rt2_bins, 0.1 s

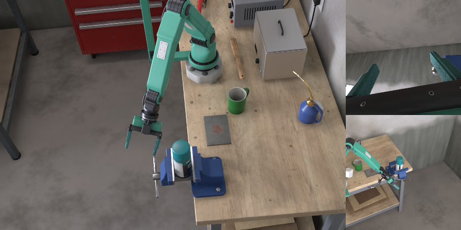R 461 -293 85, 54 -35 -76, 20 94 -28, 100. Camera 1437 -114 1564, -61 -2 -80, 6 100 -7

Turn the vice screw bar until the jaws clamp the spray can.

0 132 128 128 129 128 129 23
